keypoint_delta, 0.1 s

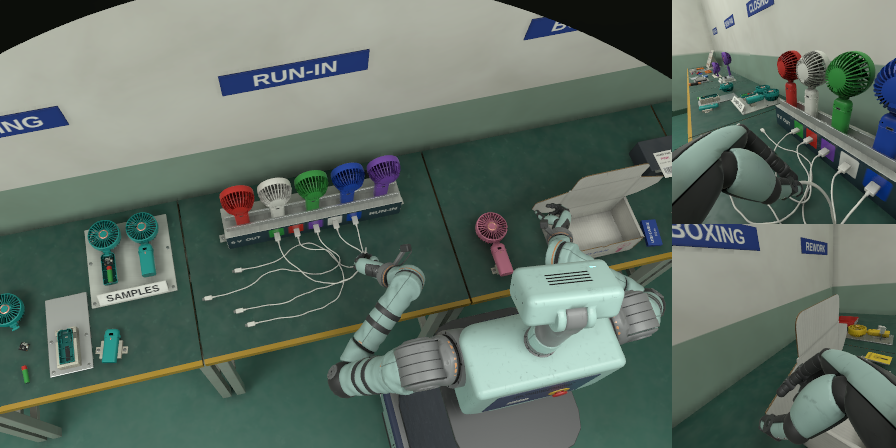R 604 1639 777, -41 62 67, 85 1 52, 14, tips 13 21 105, 13 58 105, 6 37 62. L 115 1708 664, -1 77 64, 100 0 2, 0, tips 12 -33 105, 14 -43 106, 5 -38 55. Base. Camera 1894, 2 91 41, 100 -2 0

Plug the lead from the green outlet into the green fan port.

R500500500496500498504500502t500500500i500500500m500500499 L516500513514499497514499501t501490497i501509497m500500499 B500500500
